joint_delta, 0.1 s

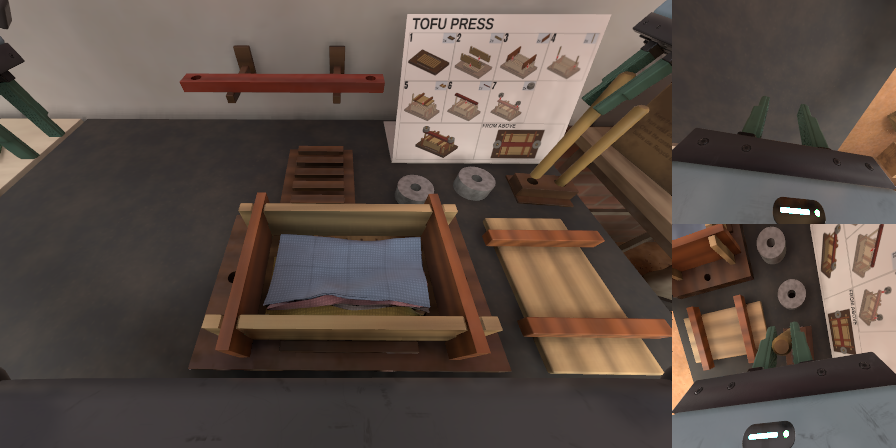R joints 135 52 -76 56 110 -108 -77, 597 -419 220, -1 44 -90, 100 -1 -1, 19. L joints 142 64 -83 93 99 -112 -60, 509 416 213, -1 -1 -100, -100 2 1, 40. Torso joints 268. Base. Head 0 55. Camera 228 0 407, 57 0 -82, 0 -100 0

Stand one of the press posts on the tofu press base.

R505523488568528518546481 L499500499500499501500500 T501
